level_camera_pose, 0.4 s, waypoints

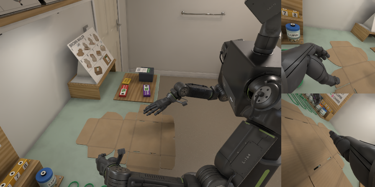R 96 692 790, -26 96 -10, -89 -28 -35, 24, tips 46 88 62, 22 119 84, 3 129 86, -14 122 82, -33 101 75. L -122 633 470, 24 57 78, 97 -14 -19, 59, tips 13 -3 104, 18 -74 105, 3 -76 106, -10 -76 102, -24 -79 90. Base. Camera 1599, 0 56 83, 100 1 0
R524673448474596490411472465024t500500500i500500500m500500500r500500500l500500500 L470658368524557578597486481059t500500500i500500500m500500500r500500500l500500500 B500500500

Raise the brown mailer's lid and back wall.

R526694435460590484417457466024i500502498l499503496 L464663373516534592597475492048t500495500i500502500m500503500r500503500l501505501
